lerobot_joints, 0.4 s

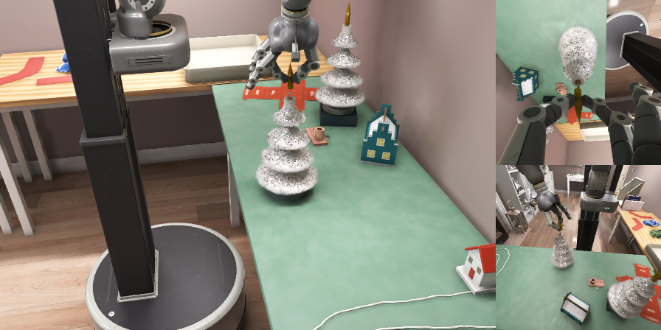R joints 2 26 -49 119 18 76 97, 405 -218 354, 6 34 -94, -98 22 2, 6, tips 0 -16 175, 30 98 175, 0 13 177, -30 95 176. Torso joints 899. Camera 147 -1252 793, 12 83 -55, 99 -15 -2
{"j1.pos": 1.7, "j2.pos": 26.3, "j3.pos": -49.0, "j4.pos": 119.3, "j5.pos": 18.3, "j6.pos": 75.6, "j7.pos": 97.2, "grip.pos": 4, "thumb_x.pos": 0.0, "thumb_y.pos": -16.4, "thumb_z.pos": 175.3, "index_x.pos": 30.3, "index_y.pos": 98.0, "index_z.pos": 175.4, "middle_x.pos": 0.0, "middle_y.pos": 13.2, "middle_z.pos": 177.3, "ring_x.pos": -30.3, "ring_y.pos": 95.2, "ring_z.pos": 176.4, "t1.pos": 898.9}

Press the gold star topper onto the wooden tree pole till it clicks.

{"j1.pos": 1.3, "j2.pos": 27.0, "j3.pos": -49.0, "j4.pos": 118.9, "j5.pos": 18.0, "j6.pos": 75.8, "j7.pos": 97.9, "grip.pos": 0, "thumb_x.pos": 0.0, "thumb_y.pos": 5.1, "thumb_z.pos": 165.3, "index_x.pos": 30.3, "index_y.pos": 97.7, "index_z.pos": 175.6, "middle_x.pos": 0.0, "middle_y.pos": -17.8, "middle_z.pos": 160.8, "ring_x.pos": -30.3, "ring_y.pos": 95.1, "ring_z.pos": 176.4, "t1.pos": 898.8}
